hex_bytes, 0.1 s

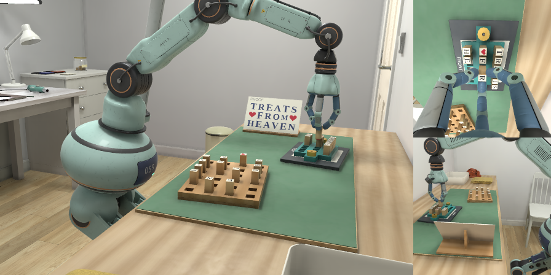R 338 240 1145, -1 100 1, 57 1 -82, 16, tips 0 -16 147, 14 8 146, -14 8 146. Base. Camera 345, 1 24 97, 100 -3 0

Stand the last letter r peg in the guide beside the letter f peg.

7FF7FF847800800800FD5800800800800800800800800800800800800
